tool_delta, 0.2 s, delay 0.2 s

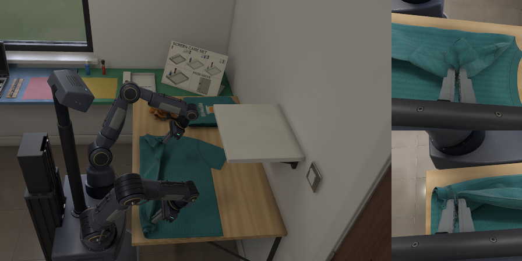R -61 1307 934, -60 80 -7, -13 0 99, 5. L -49 1261 1393, -55 83 -8, -14 0 99, 5. Base. Camera 2172, 6 64 76, 100 -9 0

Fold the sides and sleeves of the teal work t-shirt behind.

R481499507500517500501 L461500516500514501502 B500500500
